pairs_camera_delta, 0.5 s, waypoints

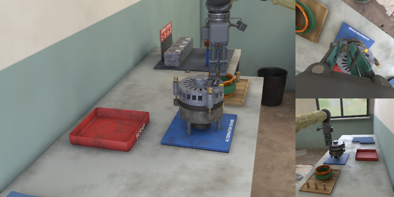R 214 -92 1070, 6 91 41, -12 42 -90, 26. Camera 1318, -6 -91 -41

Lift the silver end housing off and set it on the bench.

position x=-1 y=-17 z=-8 grip=+2
